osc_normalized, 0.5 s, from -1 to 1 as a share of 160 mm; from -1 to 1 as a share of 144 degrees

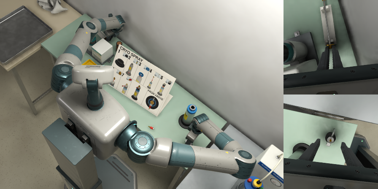R 456 -328 100, -1 0 -100, -100 -5 1, 74. L 695 598 26, -5 35 -93, 98 -14 -10, 10. Base. Camera -309 -488 1761, 41 30 -86, 67 -74 7

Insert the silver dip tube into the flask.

[0.000, 0.000, 0.000, 0.000, 0.000, 0.000, -0.16, -0.003, -0.048, 0.224, -0.003, -0.002, 0.000, 1.00, 0.000, 0.000, 0.000]
